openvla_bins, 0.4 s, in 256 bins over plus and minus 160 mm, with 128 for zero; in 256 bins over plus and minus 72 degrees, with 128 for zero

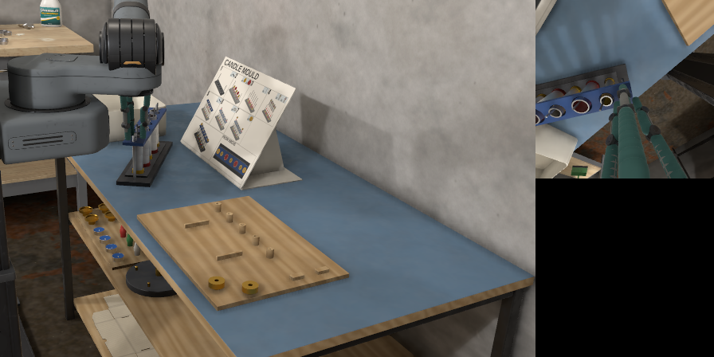R -345 -119 1762, -5 93 37, 46 35 -81, 30. Base. Camera 693, 5 -93 -37

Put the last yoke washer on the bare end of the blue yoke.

129 113 122 128 128 128 60 128 128 128
